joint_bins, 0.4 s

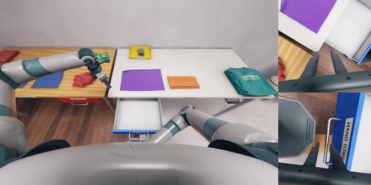R joints 37 12 -126 116 4 -92 39, 209 -9 710, 33 8 -94, 94 -5 33, 34. L joints 74 51 -86 117 75 -80 16, 546 235 1013, 9 -11 -99, -77 -64 0, 40. Torso joints 856. Base. Head 0 57. Camera 125 2 1567, 54 0 -84, 0 -100 0

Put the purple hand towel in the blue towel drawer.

139 137 150 177 151 95 140 67 128 128 128 128 128 128 128 79 128 128 128 128 128 128
